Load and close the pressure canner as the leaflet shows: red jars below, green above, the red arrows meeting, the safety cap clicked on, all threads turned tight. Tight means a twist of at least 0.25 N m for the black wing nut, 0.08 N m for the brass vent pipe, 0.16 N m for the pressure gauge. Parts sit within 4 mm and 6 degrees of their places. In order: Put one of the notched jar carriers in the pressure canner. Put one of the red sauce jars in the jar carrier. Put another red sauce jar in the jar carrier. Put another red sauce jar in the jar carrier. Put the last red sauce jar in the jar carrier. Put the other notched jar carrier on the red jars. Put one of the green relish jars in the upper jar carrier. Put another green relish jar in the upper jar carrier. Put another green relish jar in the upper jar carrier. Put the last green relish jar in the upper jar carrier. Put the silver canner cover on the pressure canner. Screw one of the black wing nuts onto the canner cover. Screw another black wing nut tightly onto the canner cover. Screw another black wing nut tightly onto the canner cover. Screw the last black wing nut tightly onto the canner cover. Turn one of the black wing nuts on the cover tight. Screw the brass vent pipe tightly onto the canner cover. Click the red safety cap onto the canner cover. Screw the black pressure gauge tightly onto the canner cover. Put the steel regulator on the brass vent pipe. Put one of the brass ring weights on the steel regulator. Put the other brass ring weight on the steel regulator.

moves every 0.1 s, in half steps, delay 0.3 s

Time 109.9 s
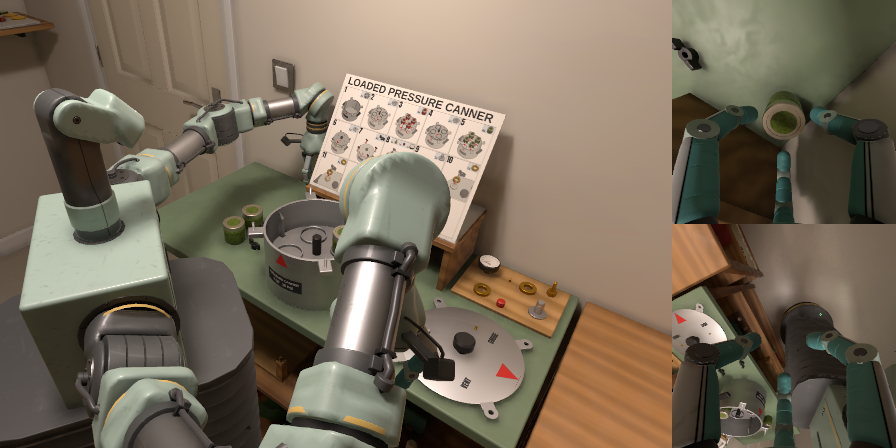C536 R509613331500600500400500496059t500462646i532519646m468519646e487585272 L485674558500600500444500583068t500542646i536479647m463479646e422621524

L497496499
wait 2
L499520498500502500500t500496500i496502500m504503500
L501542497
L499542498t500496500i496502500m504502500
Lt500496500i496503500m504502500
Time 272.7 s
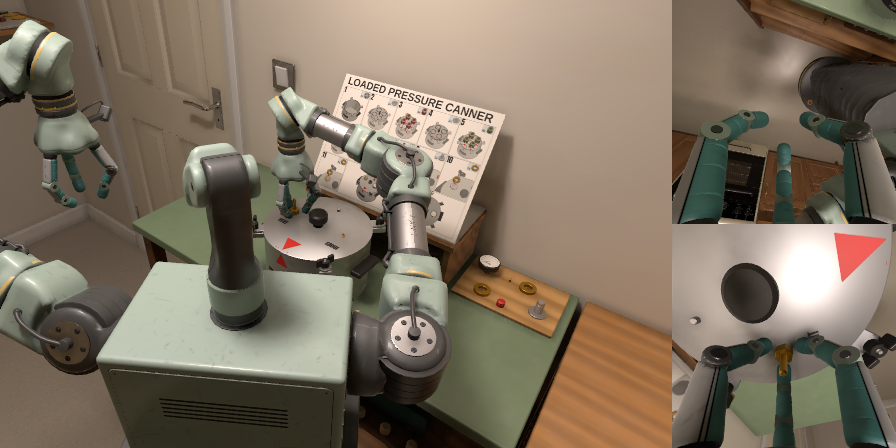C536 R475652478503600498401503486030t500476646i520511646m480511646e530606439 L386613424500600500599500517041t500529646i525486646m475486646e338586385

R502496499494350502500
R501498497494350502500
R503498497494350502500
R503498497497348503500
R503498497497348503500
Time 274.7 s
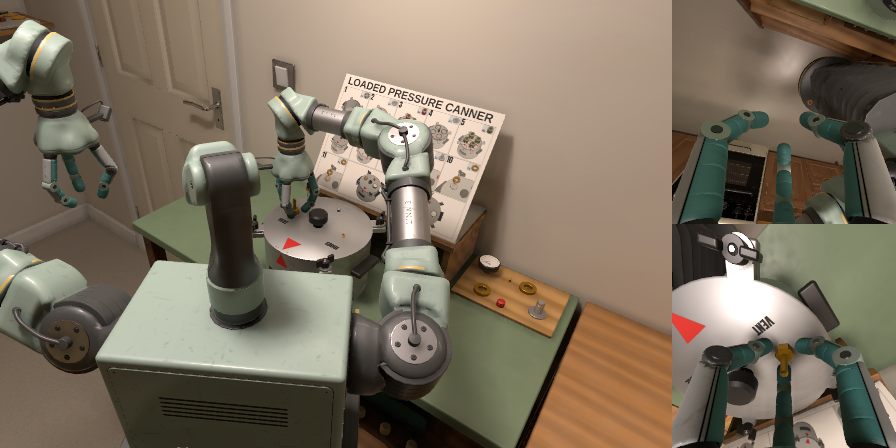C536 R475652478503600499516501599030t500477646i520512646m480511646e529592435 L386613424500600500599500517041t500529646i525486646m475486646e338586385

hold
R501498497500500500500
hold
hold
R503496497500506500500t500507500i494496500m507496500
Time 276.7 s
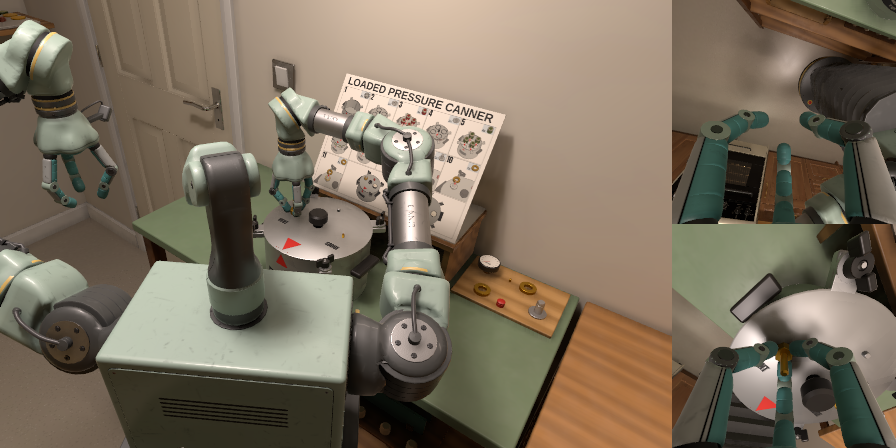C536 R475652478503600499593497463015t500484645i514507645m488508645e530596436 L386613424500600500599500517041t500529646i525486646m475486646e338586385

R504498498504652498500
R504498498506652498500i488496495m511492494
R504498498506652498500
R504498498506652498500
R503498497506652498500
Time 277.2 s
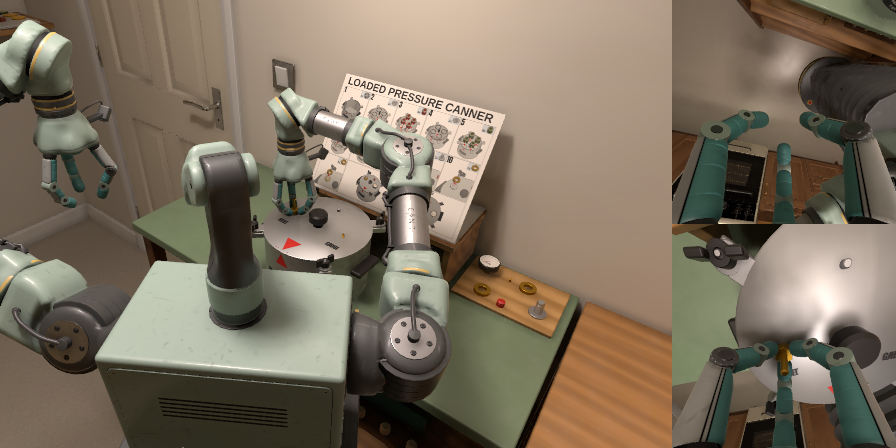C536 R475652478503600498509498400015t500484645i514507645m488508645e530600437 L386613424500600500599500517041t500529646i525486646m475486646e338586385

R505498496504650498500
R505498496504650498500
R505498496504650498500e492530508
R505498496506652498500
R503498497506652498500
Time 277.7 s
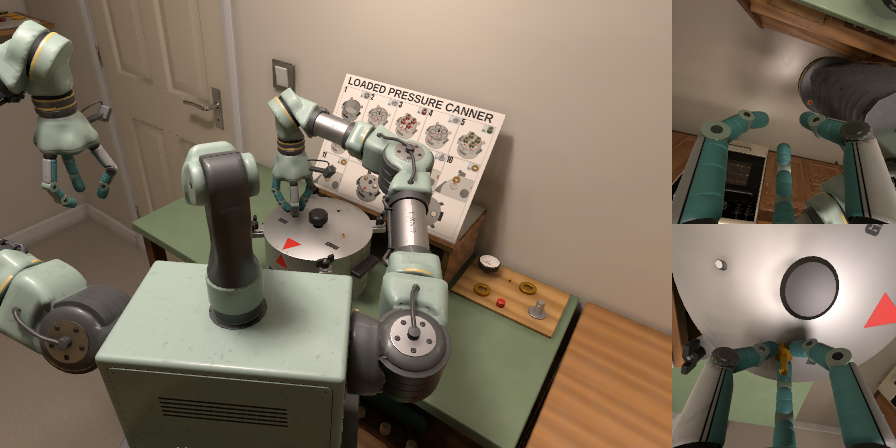C536 R475652478503600499415502447015t500484645i514508645m488508645e531603438 L386613424500600500599500517041t500529646i525486646m475486646e338586385

R503498497504652498500
R502498495504652498500
R502498495504652498500
R502498495504642498500e487532505
R502498495502602499500
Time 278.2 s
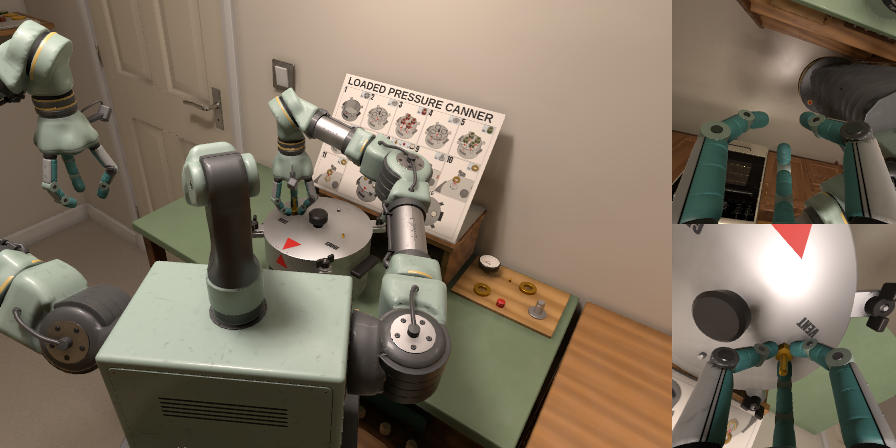C536 R475652478503600499415503552015t500484645i514508645m488508645e530609439 L386613424500600500599500517041t500529646i525486646m475486646e338586385

R502498495502554499500
hold
R502498495500504500500
hold
hold
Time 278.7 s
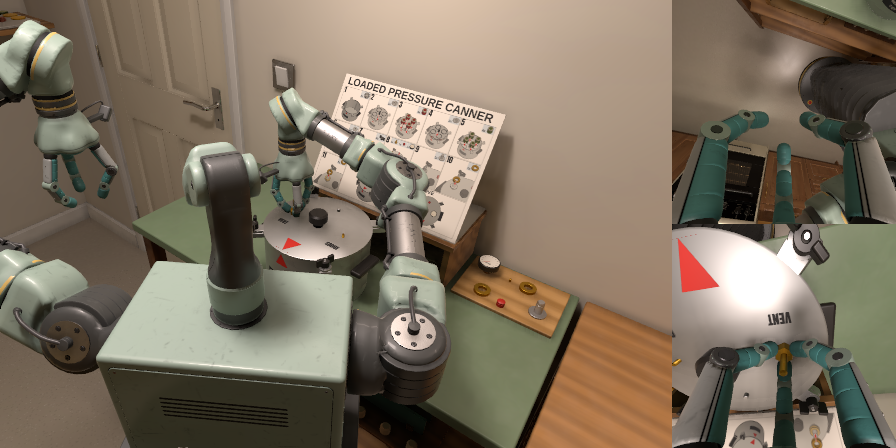C536 R475652478503600499476502597015t500484645i514508645m488508645e529614440 L386613424500600500599500517041t500529646i525486646m475486646e338586385

R502498495500494500500t500503498i494498497m506496497
R502498495500480500500t500501500i499500500m501500500
R502498495498440501500t500499500i501501500m499501500
R503498497496396502500t500497500i502501500m498501500
R501498497496366502500t500496500i503501500m498501500
R501498497496354502500
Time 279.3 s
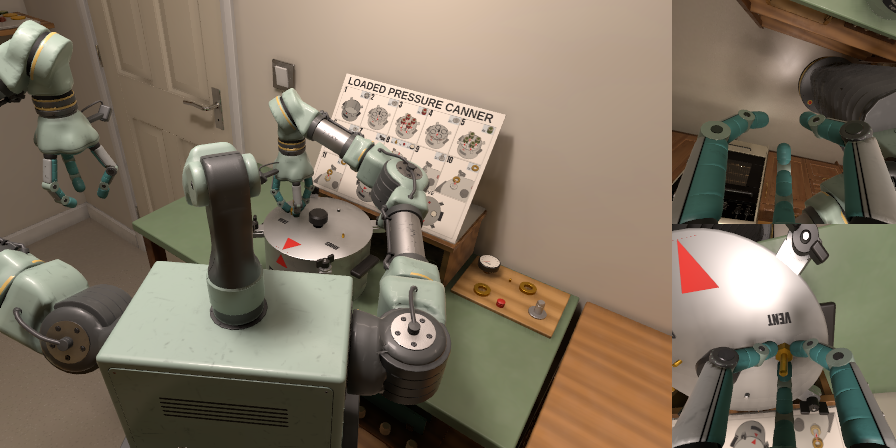C536 R475652478503600499474502596016t500483645i514508646m487508646e529614440 L386613424500600500599500517041t500529646i525486646m475486646e338586385

R501498497496350502500t500499500i502500499m499501499
R503496497494348502500i501500500m500501499e497478497
R504496498494348502500t500499500i502500500m498501500
R504496498496350502500t500498501i502501501m497501501
R501498497496350502500m497501501
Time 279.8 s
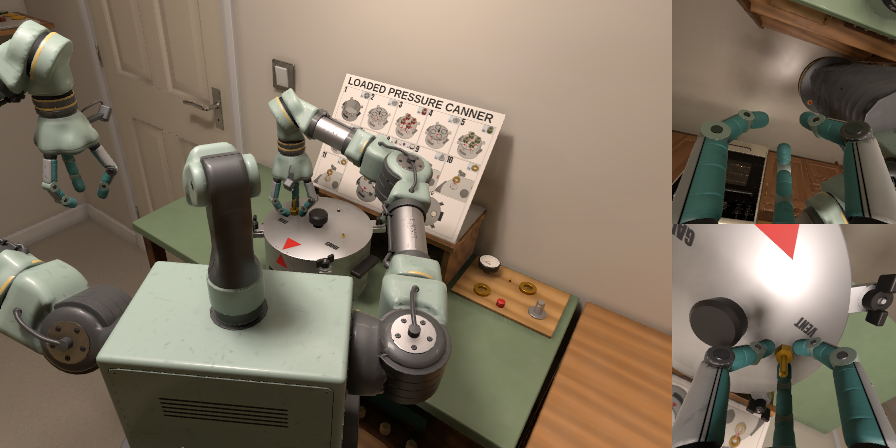C536 R475652478503600499408503540024t500480645i517510646m484510646e530609439 L386613424500600500599500517041t500529646i525486646m475486646e338586385

R501498497496350502500
R501498497494348502500t500499500
R503498497494348502500t500499500
R503498497494348502500
R503498497496350502500e493490499
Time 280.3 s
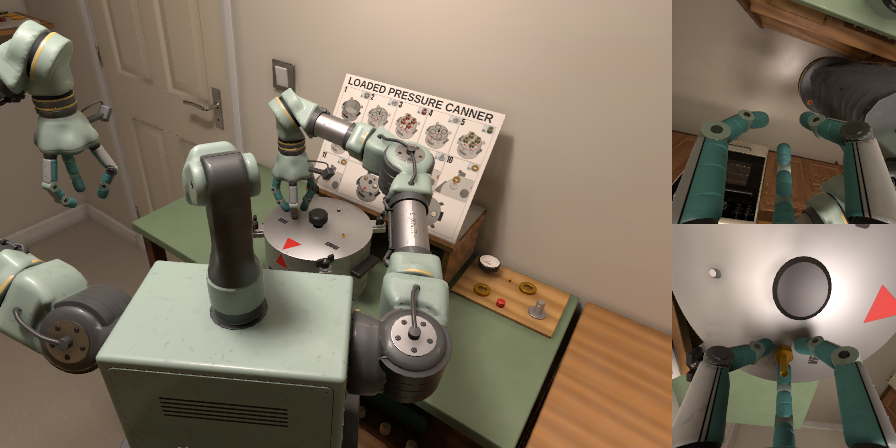C536 R475652478503600499423502436028t500478646i520511646m481511646e531604438 L386613424500600500599500517041t500529646i525486646m475486646e338586385

R501496497497350503500
R501498497495350504500
R503496497494348502500m499501500
R503498497496348502500
R503496497496348502500
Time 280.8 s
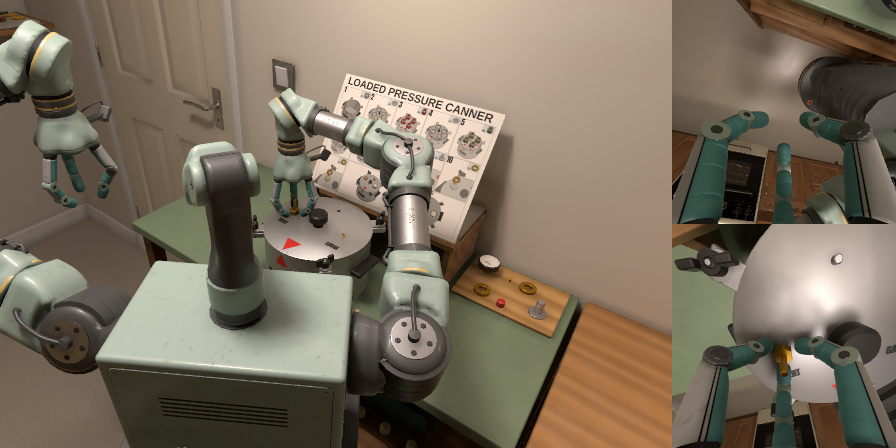C536 R475652478503600499522498403029t500477646i519511646m480511646e530600437 L386613424500600500599500517041t500529646i525486646m475486646e338586385

R503498497494350502500
R502496499494350502500
R501498497495350504500
R501498497497348503500
R503498497496348502500
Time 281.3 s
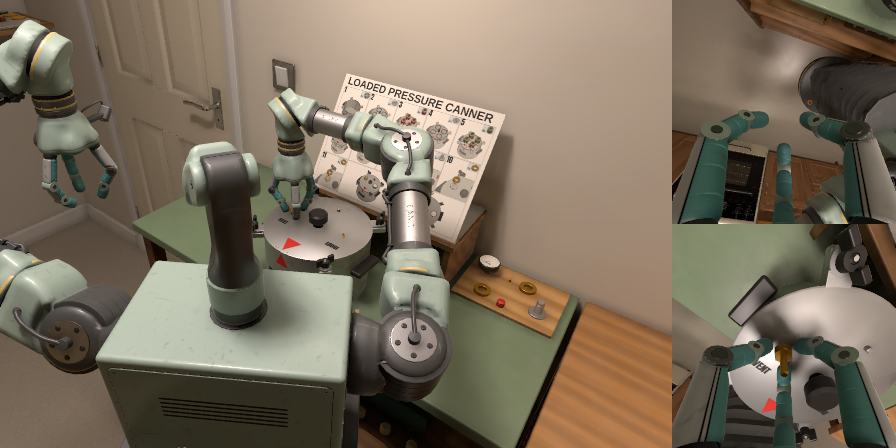C536 R475652478503600499597496476030t500477646i519511646m480512646e530596436 L386613424500600500599500517041t500529646i525486646m475486646e338586385

R504496498496348502500e493496499
R503496497494348502500
R503498497494348502500
R503498497494358502500
R501498497496398502500
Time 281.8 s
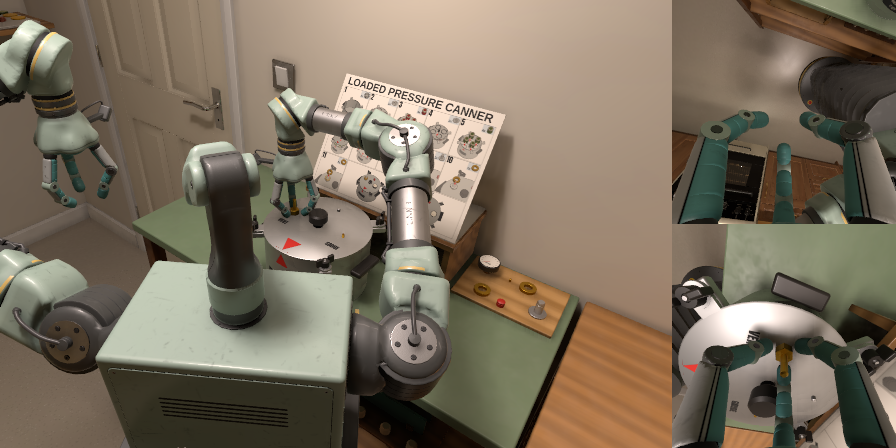C536 R475652478503600499565499576030t500477646i519511646m480512646e529593435 L386613424500600500599500517041t500529646i525486646m475486646e338586385

hold
R501498497500480500500
R503498497
hold
hold
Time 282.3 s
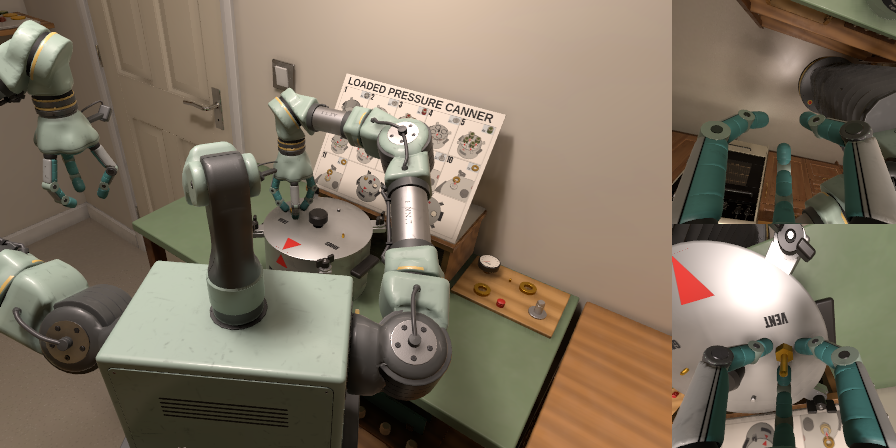C536 R475652478503600498483502599030t500477646i519511646m480512646e529592435 L386613424500600500599500517041t500529646i525486646m475486646e338586385

hold
R503498497500506500500t500507500i493496500m506496500
R501498497500520500500t500501500i498499500m501499500
R501498497502560499500t500504498i494496497m506496497
R501498497504602498500t500508497i489494495m511494495
R503498497506634498500t500511496i487493494m513493494
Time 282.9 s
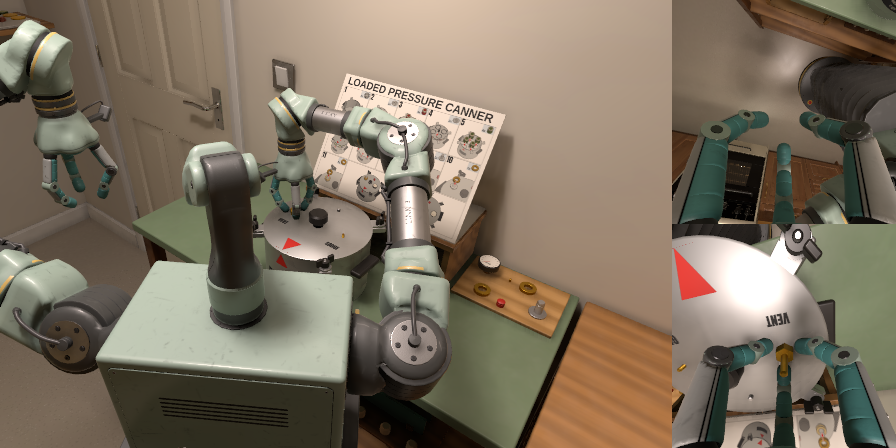C536 R475652478503600499482502598027t500479646i518511646m481511646e529592435 L386613424500600500599500517041t500529646i525486646m475486646e338586385

R503496497506646499500t500507498i490495495m509495496e501516506
R503496497506650499500i489494494m510494495
R503498497506650499500t500507497i488494494m511494495
R503498497504652498500
R503498497504652498500
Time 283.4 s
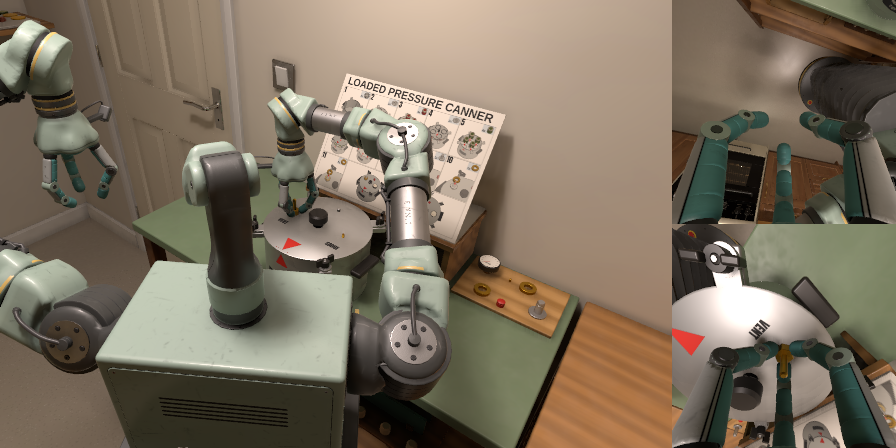C536 R475652478503600499549499587016t500484645i514507645m486508645e529593435 L386613424500600500599500517041t500529646i525486646m475486646e338586385

R503498497506652498500
R503498497506652498500e499518507
R503498497506652498500
R503498497504652498500
R503498497506650498500
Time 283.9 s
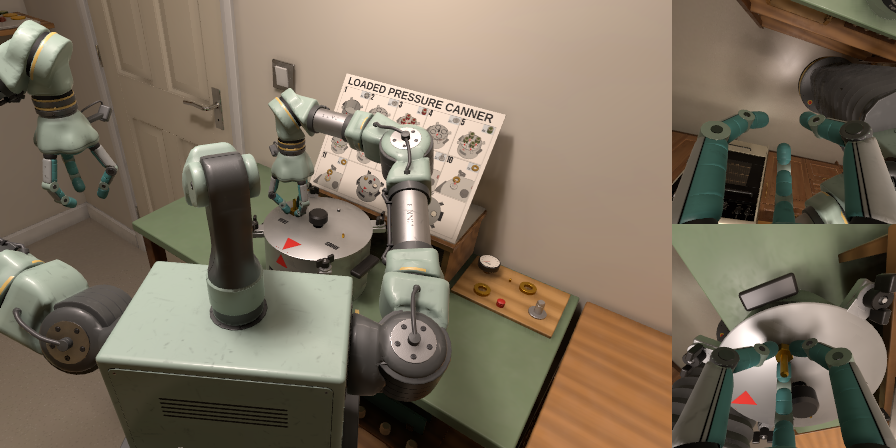C536 R475652478503600499600497495016t500484645i514507645m486508645e530595436 L386613424500600500599500517041t500529646i525486646m475486646e338586385

R503498497506650498500
R503498497506650498500
R503498497504652498500e495528509
R503498497504652498500
R503498497504652498500
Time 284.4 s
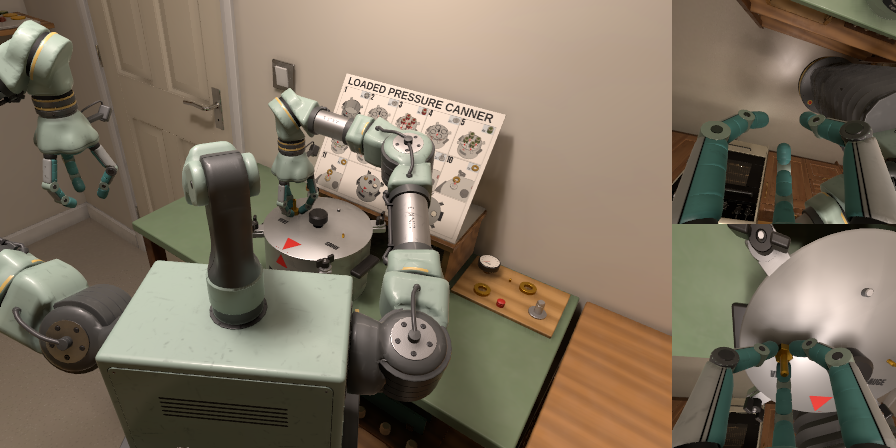C536 R475652478503600499541498409016t500484645i514507645m486508645e530598437 L386613424500600500599500517041t500529646i525486646m475486646e338586385

R503498497506652498500
R503498497506652498500
R503498497506652498500
R503498497504650498500
R503498497504650498500
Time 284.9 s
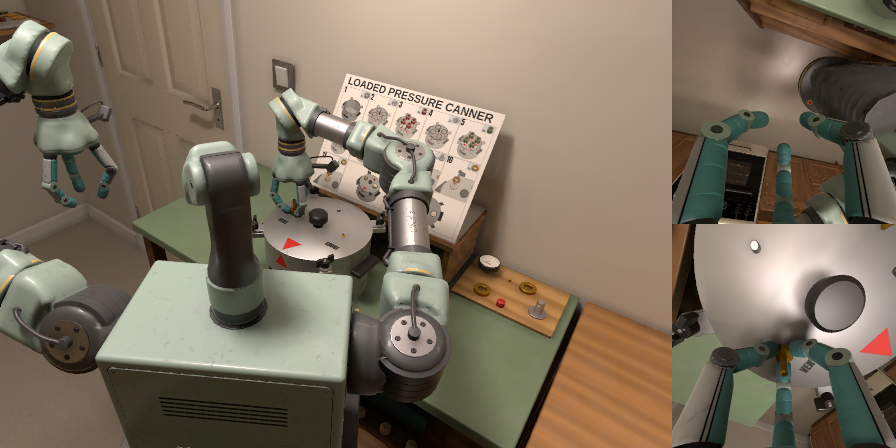C536 R475652478503600499437501422016t500484645i514507645m486508645e531603438 L386613424500600500599500517041t500529646i525486646m475486646e338586385

R503498497504652498500
R503498497504652498500e488532507
R503498497504652498500
R503498497504650498500
R503498497504642498500
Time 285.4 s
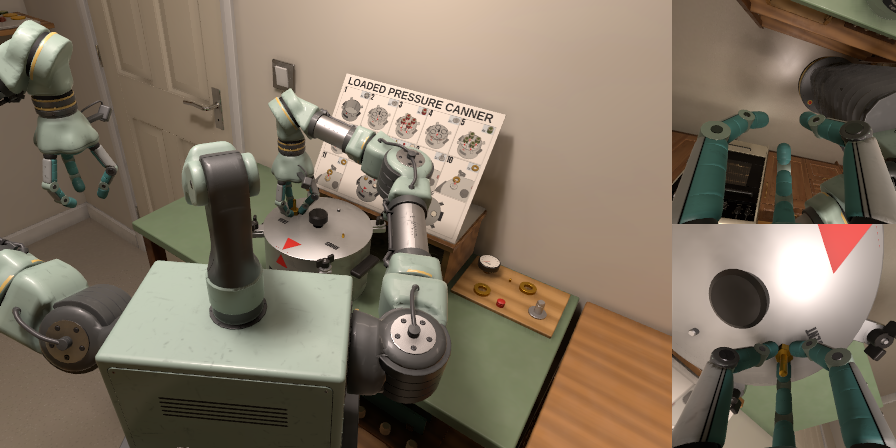C536 R475652478503600499402503521016t500484645i514508645m486508645e531607439 L386613424500600500599500517041t500529646i525486646m475486646e338586385

R503498497504602498500e489526505
R503498497502556499500
hold
Rt500505498i491495495m509497496
Rt500504498i492496496m508497496
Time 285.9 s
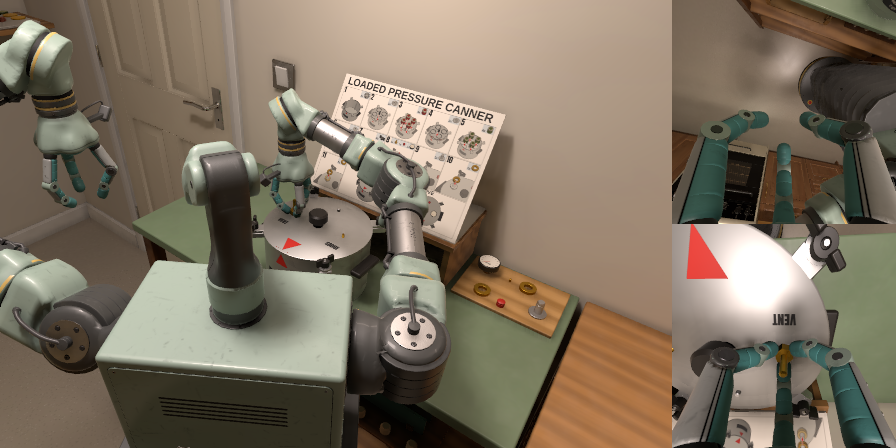C536 R475652478503600499468502595016t500484645i514507645m486508645e529614440 L386613424500600500599500517041t500529646i525486646m475486646e338586385

Rt500505498i490495495m509496496
R503498497500496500500t500503499i495497498m505498498
R503498497500492500500t500501500i499500500m500499500
R503498497500464500500t500499500i501501500m499501500
R503498497498424501500t500497500i502501500m498501500
R503498497496386502500t500496500i503501500m498502500
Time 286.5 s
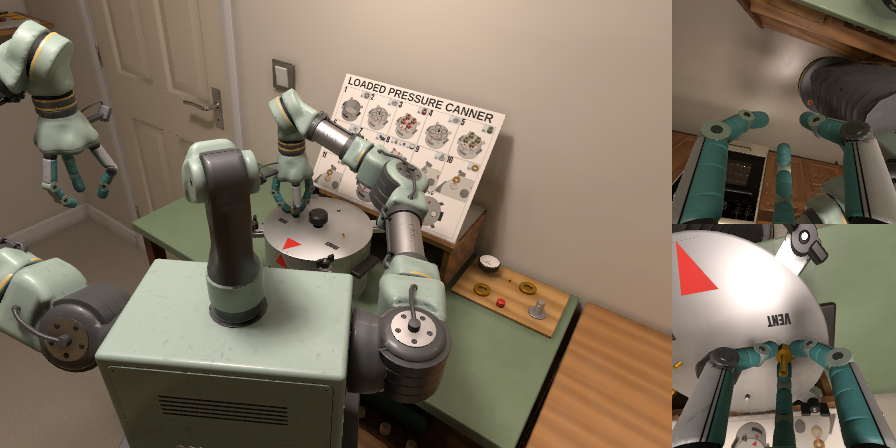C536 R475652478503600499476502597016t500484645i514508646m486508645e529615440 L386613424500600500599500517041t500529646i525486646m475486646e338585385

R501498497496366502500t500498500
R501498497496360502500
R501498497496358502500i502500500
R503498497494358502500i502500500
R503498497494358502500e498482494
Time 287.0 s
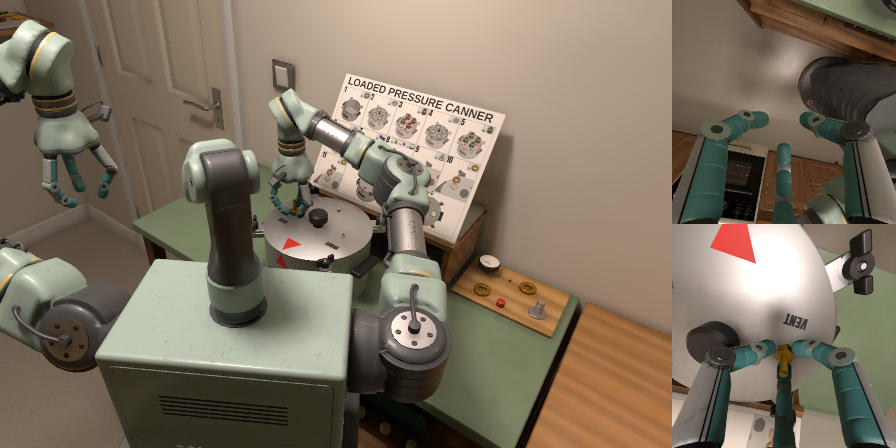C536 R475652478503600499428503570023t500480646i516510646m483510645e530611440 L386613424500600500599500517041t500529646i525486646m475486646e338585385

R503498497494358502500
R501498497496358502500t500499500i502501500m499500500
R501496497496358502500
R501498497496358502500i501501500m499501500
R503498497496382502500t500499500
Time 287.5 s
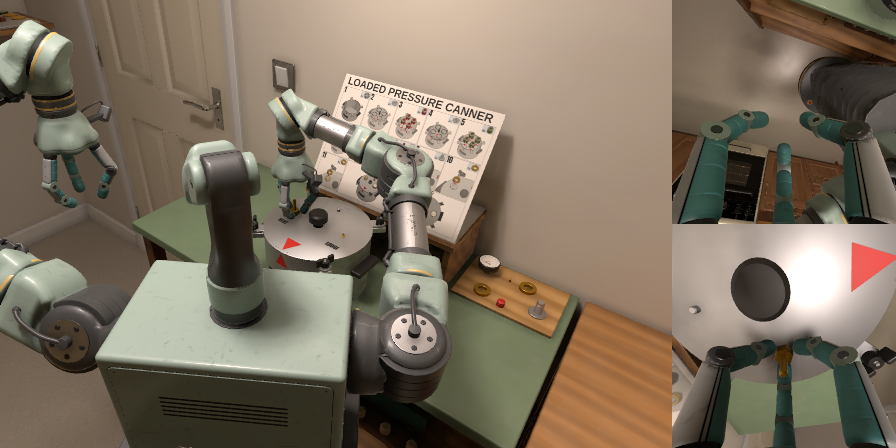C536 R475653478503600498404503473024t500480645i518510645m483510645e530606439 L386613424500600500599500517041t500529646i525486646m475486646e338586385

R503498497498426501500
hold
Rm499501501
hold
hold
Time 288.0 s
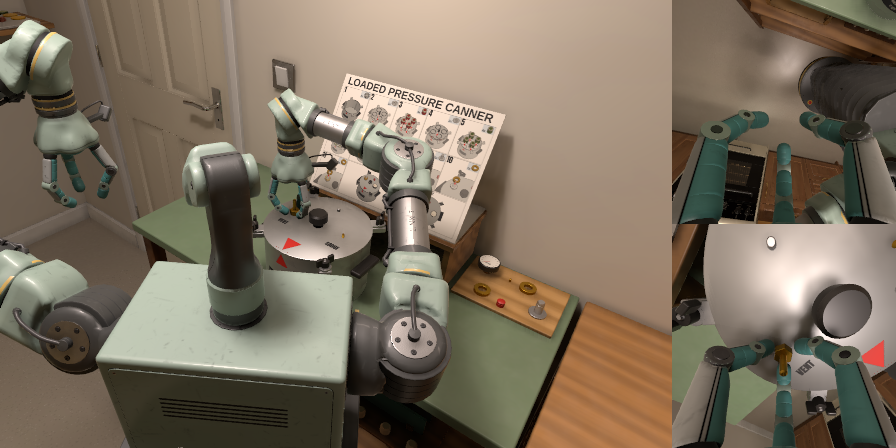C536 R475653478503600499462500408027t500479645i519511646m482510645e530602438 L386613424500600500599500517041t500529646i525486646m475486646e338586385

R501498497501506502500t500506501i495497501m505498501
R501498497501518502500t500499500i500500501m500500501
R504498498502556499500t500503499i494497498m505497498
R504500498502598499500t500508497i489494495m511493495e494522507
R503498497504628498500t500511496i487493493m513492493
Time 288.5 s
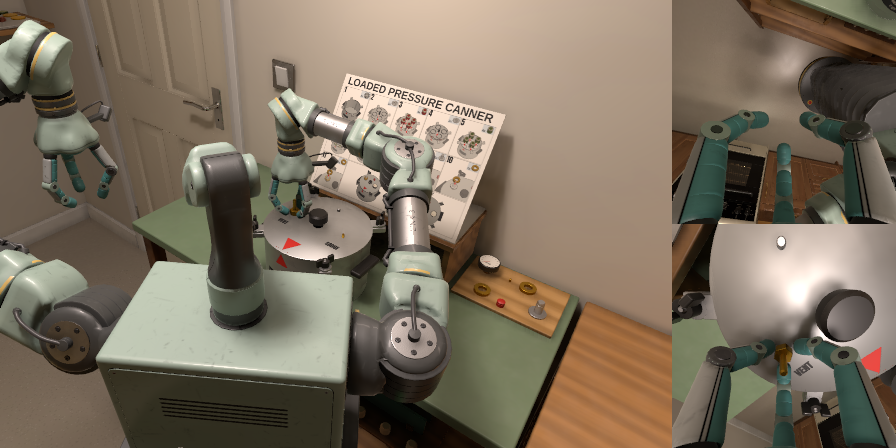C536 R475652478503600499464500407023t500481646i518510646m484510646e530601438 L386613424500600500599500517041t500529646i525486646m475486646e338586385

R503498497504638498500i490495495
R503498497504624498500m510493494
R503498497504604498500
R503498497504590498500
R503498497504584498500t500504499i494498498m506494497
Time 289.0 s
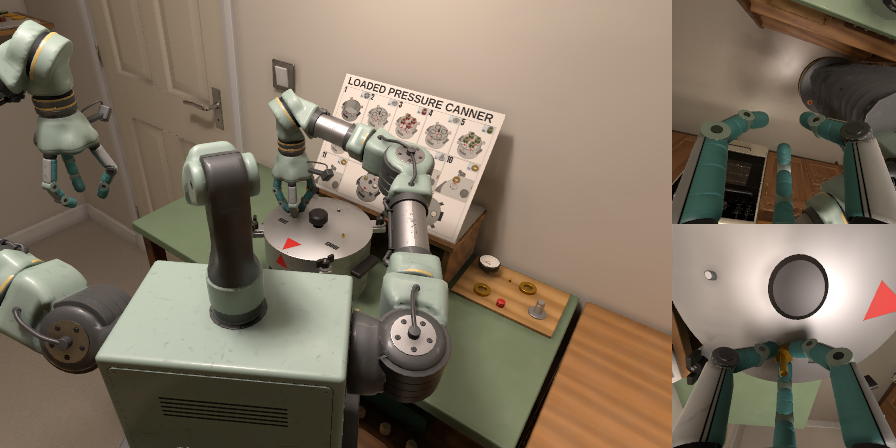C536 R475653478503600499410502457015t500484645i513507644m487509645e531605438 L386613424500600500599500517041t500529646i525486646m475486646e338586385

R503498497502582499500t500504498m507494496
R503498497502580499500t500506498i492497497m508493496
R503498497502580499500t500507497i490497496m509491495e491522504
R503498497502582499500i488497495m509489494
R503498497504582498500m508489494
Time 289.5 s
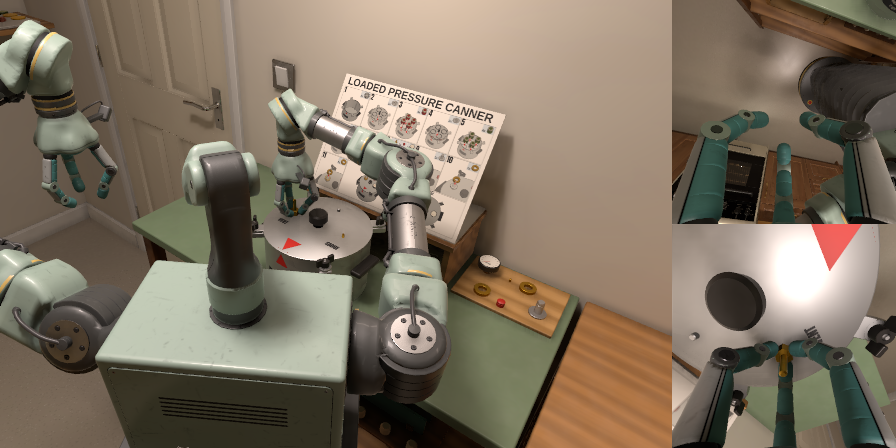C536 R475653478503600499402503521016t500484645i514507645m487510645e530608439 L386613424500600500599500517041t500529646i525486646m475486646e338586385

R503498497504582498500t500507496i487499494m507488494
R503498497504582498500
R503498497502580499500t500508496i487501494m506486494
R504498498500476500500i487502495m505484494
Ri488505496m505482494
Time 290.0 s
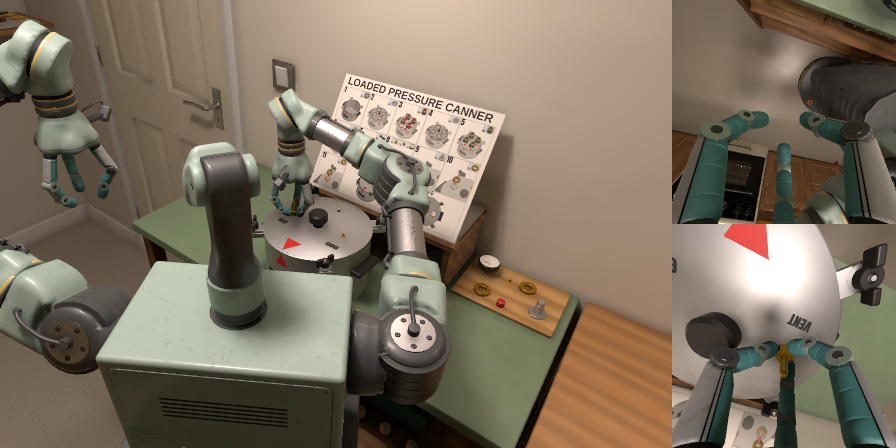C536 R475653478503600499431503572016t500484645i515505644m489512645e530611440 L386613424500600500599500517041t500529646i525486646m475486646e338586385

R506496499
hold
hold
R507496501t500504499i496501499m505493497
R507492501t500501500i500499500m501500500
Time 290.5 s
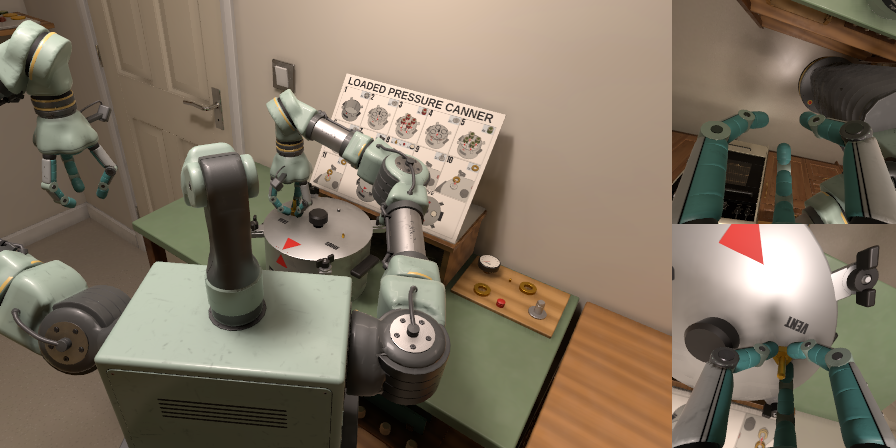C536 R474653477503600499428503569015t500484645i512506643m486511646e530611440 L386613424500600500599500517041t500529646i525486646m475486646e338586385

R507478501t500499500i501500500m499501500
R509460501t500498500i502501500m497501500
R516440491t500497499i501502499
R530434479t500497500i502502500m497501500
R560444457t500497500i504503501m497500500
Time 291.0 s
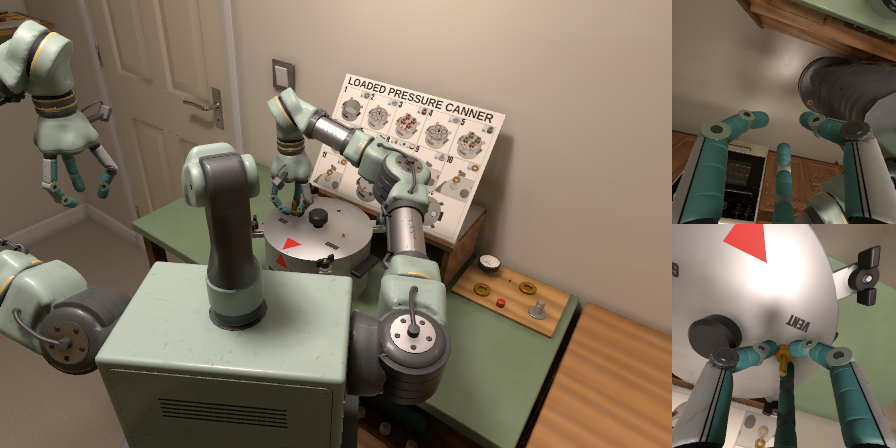C536 R475651478503600499428503569019t500482646i515507645m485513646e530610440 L386613424500600500599500517041t500529646i525486646m475486646e338586385

R588462441501500502500t500497501i504503502m497499500
R608476428t500497501i504503502
R618482424
R617482422e619508463
R617482422498500501500m499500500
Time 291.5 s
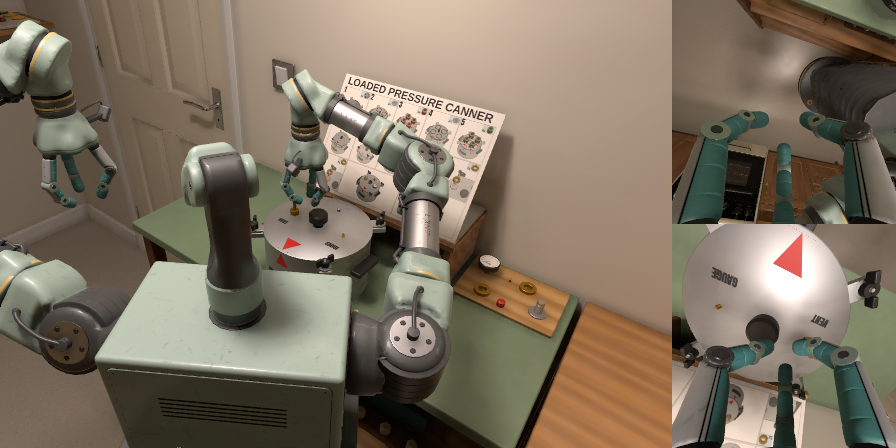C536 R485640471503600500428502569028t500478646i518510645m481512646e539603437 L386613424500600500599500517041t500529646i525486646m475486646e338586385

R614484421
R618486424
R620492430498502501500
R625498436
R628510448
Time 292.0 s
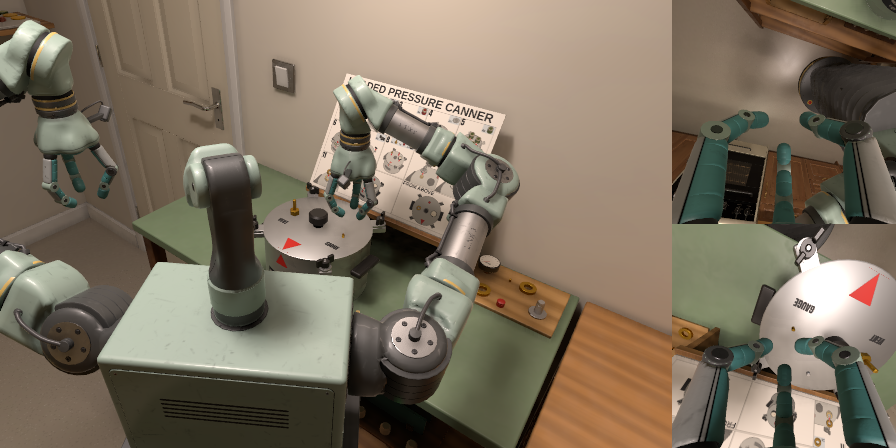C536 R510637455502600500428502569030t500477646i520511646m480512646e565604428 L386613424500600500599500517041t500529646i525486646m475486646e338586385

R630520458500500500500e600510408
R628534474
R626544485501500502500
R624554495
R623560504
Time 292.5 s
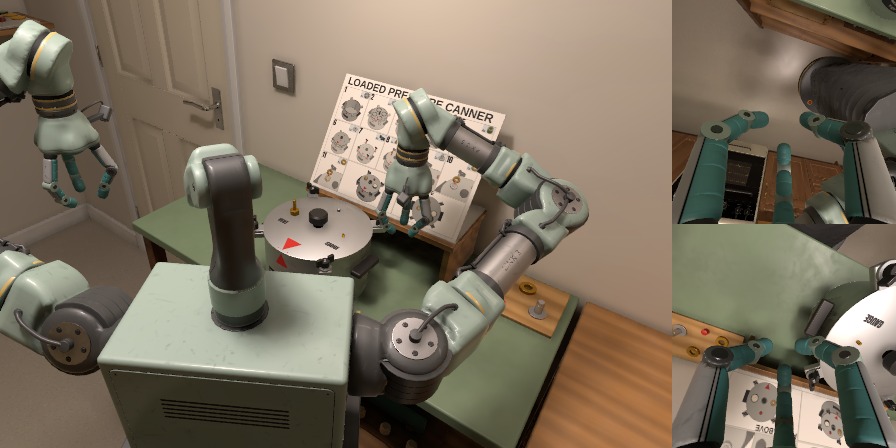C536 R536639444501600500428501569031t500477646i520511646m480512646e588606411 L387613424500600500599500517041t500529646i525486646m475486646e338586385

R622562507
R621562509500502500500
R621562509
R621562509
R621564509
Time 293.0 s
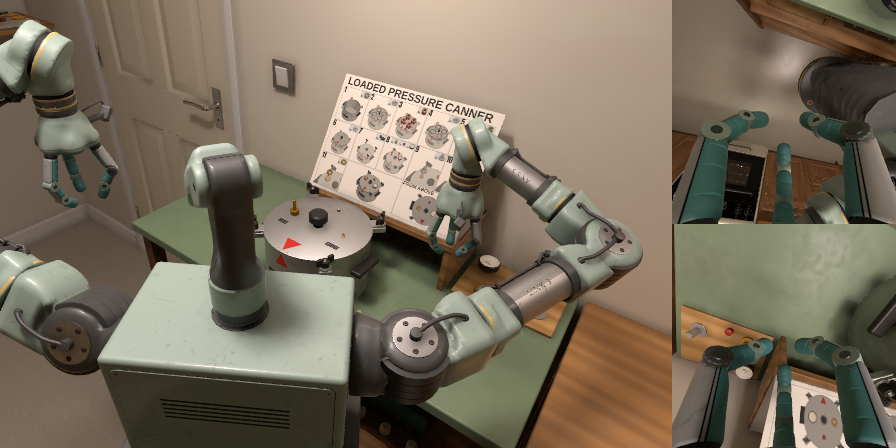C536 R563651444500600499428500570031t500477646i520511646m480512646e603613393 L387613424500600500599500517041t500529646i525486646m475486646e338586385

R618566511
R606578509502502499500
R590590507
R562594504
R537586500
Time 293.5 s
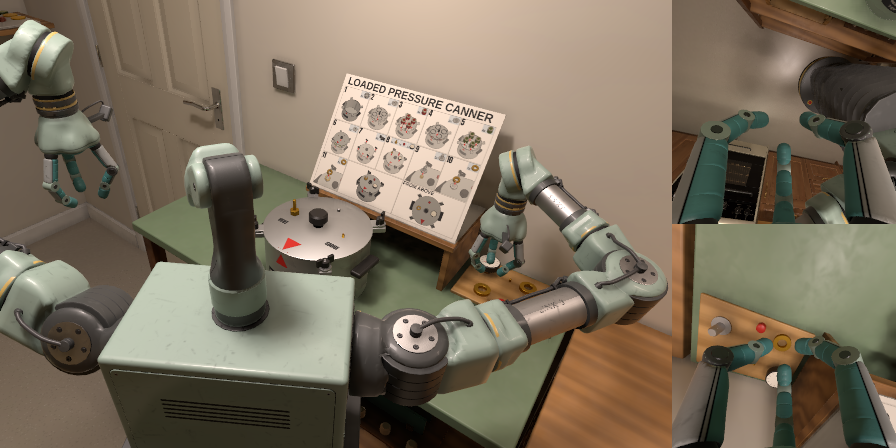C536 R588665446500600499429500570031t500477646i520511646m480512646e609620382 L387613424500600500599500517041t500529646i525486646m475486646e338586385

R514558498
R504528498
hold
hold
hold
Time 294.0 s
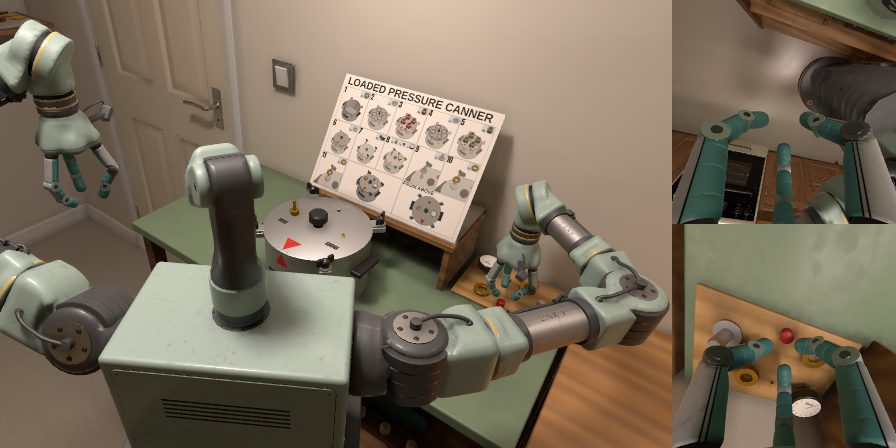C536 R599683447500600500429500571031t500477646i520511646m480512646e611627378 L387613424500600500599500517041t500529646i525486646m475486646e338586385

hold
hold
R497496499
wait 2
R492502492
R489510485500502500500
R489520483
R492526486
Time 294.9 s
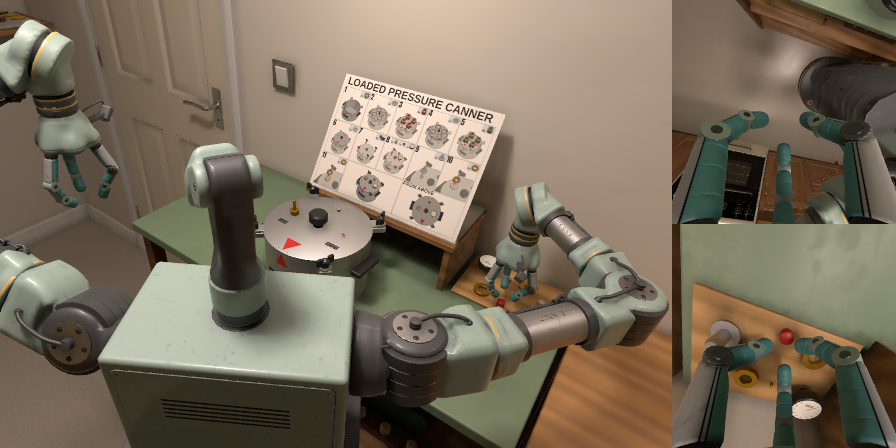C536 R599683447500600500429500571031t500477646i520511646m480512646e611627378 L387613424500600500599500517041t500529646i525486646m475486646e338586385

R494520492
hold
hold
hold
R499498498t500503500i497499500m503498500
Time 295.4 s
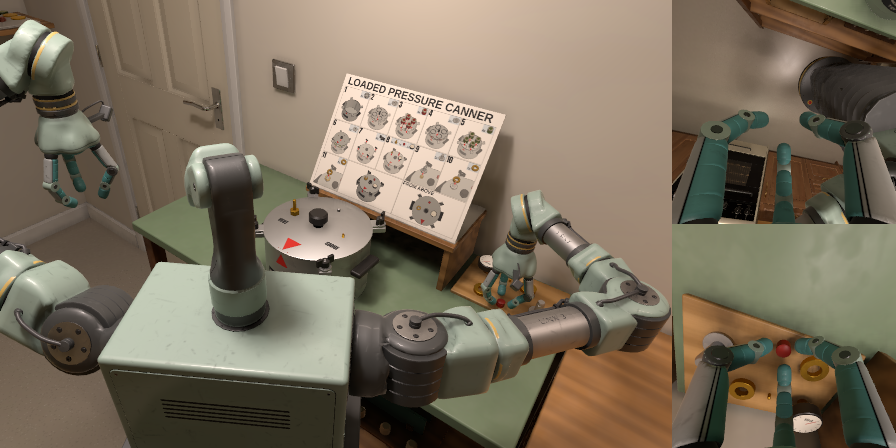C536 R597687445500600500430500571031t500477646i520511646m480512646e612629376 L387613424500600500599500517041t500529646i525486646m475486646e338586385

R499502498t500504500i497498500
Rt500504500i497498500m503498500
R499500498t500504500i497498500m504498500
Rt500504500i497498500m503498500
Rt500504500i496498500m504498500
Rt500504500m504498500
